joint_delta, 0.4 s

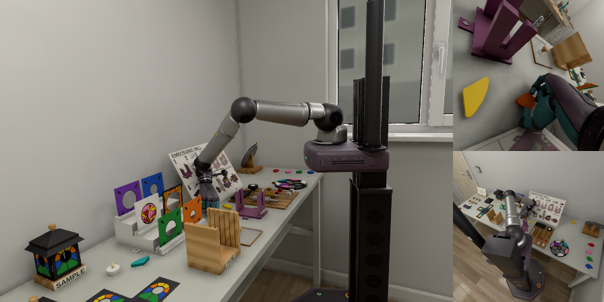R joints -21 81 -40 71 -101 -82 9, 554 83 2, 14 10 -99, -58 82 0, 20, tips 17 22 106, 17 69 107, 7 44 72, -10 40 64, -21 39 58. Torso joints 775. Base. Camera 258 1208 485, 18 -97 -18, -98 -17 -6

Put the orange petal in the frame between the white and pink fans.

R500500500500500500500485t500505499i501494499m500500496r500500496l501501496 B500500500
